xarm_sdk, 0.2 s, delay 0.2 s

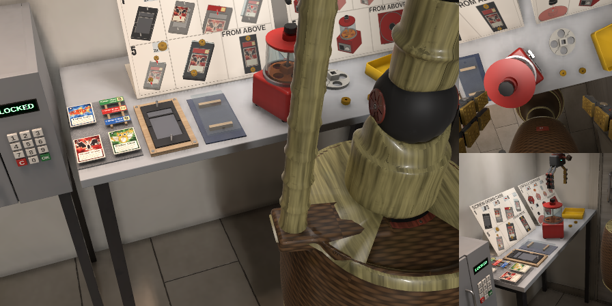R 498 23 291, 0 0 -100, 0 -100 0, 132. Camera -567 368 775, 75 -10 -65, -13 -99 0
arm.set_servo_cartesian([497.9, 23.2, 290.9, 179.9, 0.1, 0.0])
arm.set_gripper_position(850)

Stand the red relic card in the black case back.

arm.set_servo_cartesian([493.4, 41.7, 293.4, 179.9, 0.2, 0.0])
arm.set_gripper_position(592)
